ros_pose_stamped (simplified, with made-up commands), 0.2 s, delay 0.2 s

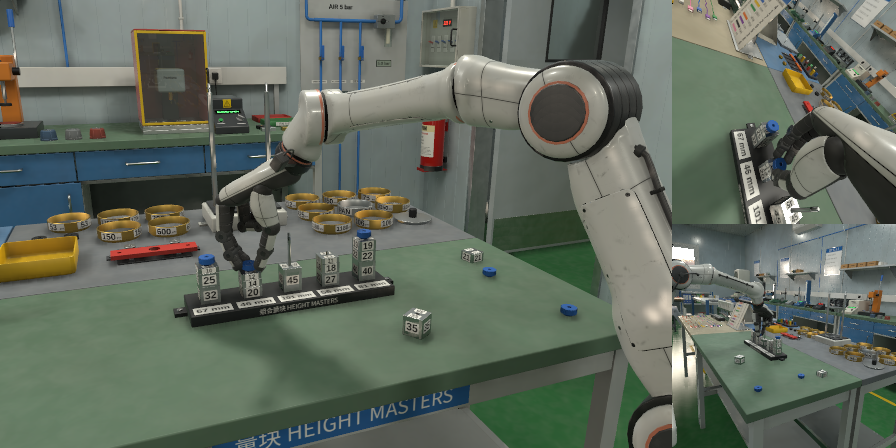R 688 319 868, 1 0 -100, 72 69 1, 17, tips 21 46 176, 34 83 178, 9 85 177, -14 57 92, -30 56 83. Base. Camera -243 532 1219, 89 -36 -29, -38 -93 1
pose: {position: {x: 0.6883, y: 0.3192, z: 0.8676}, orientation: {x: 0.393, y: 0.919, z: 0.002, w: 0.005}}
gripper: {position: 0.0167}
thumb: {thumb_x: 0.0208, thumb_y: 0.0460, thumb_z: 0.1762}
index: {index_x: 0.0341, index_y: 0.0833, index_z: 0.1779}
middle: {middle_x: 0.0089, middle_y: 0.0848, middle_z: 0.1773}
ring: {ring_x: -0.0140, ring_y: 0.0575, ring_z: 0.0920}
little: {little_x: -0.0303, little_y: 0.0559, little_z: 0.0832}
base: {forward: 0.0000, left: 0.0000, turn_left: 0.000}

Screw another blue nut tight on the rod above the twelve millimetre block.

pose: {position: {x: 0.6883, y: 0.3190, z: 0.8672}, orientation: {x: 0.539, y: 0.842, z: 0.002, w: 0.007}}
gripper: {position: 0.0007}
thumb: {thumb_x: 0.0258, thumb_y: 0.0850, thumb_z: 0.1612}
index: {index_x: 0.0302, index_y: 0.0646, index_z: 0.1705}
middle: {middle_x: 0.0077, middle_y: 0.0669, middle_z: 0.1694}
ring: {ring_x: -0.0139, ring_y: 0.0573, ring_z: 0.0854}
little: {little_x: -0.0291, little_y: 0.0569, little_z: 0.0774}
base: {forward: -0.0001, left: -0.0001, turn_left: 0.000}
